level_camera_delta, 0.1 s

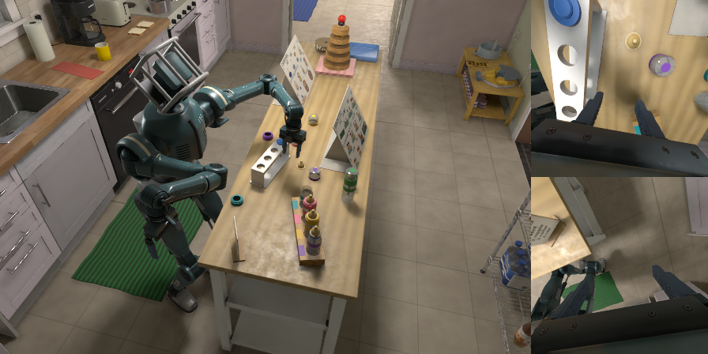R -329 1044 833, 0 100 -1, -42 -1 -91, 110. L 115 1144 1424, -3 100 -8, 88 -1 -48, 56. Base. Camera 1297, 0 67 74, 100 0 0

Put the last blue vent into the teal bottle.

R500500500 L486506551498498501500 B500500500
